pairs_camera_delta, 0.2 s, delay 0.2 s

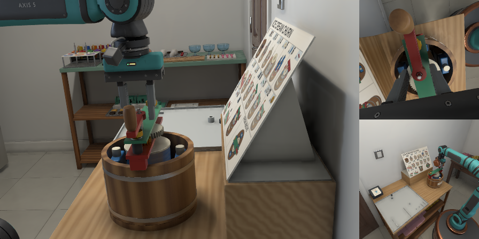R -82 -12 792, 7 95 32, -99 4 9, 40. Camera 1284, -7 -95 -32

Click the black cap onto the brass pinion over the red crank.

position x=+5 y=-50 z=+5 rotation rx=-0.4 ry=-2.7 rz=-1.3
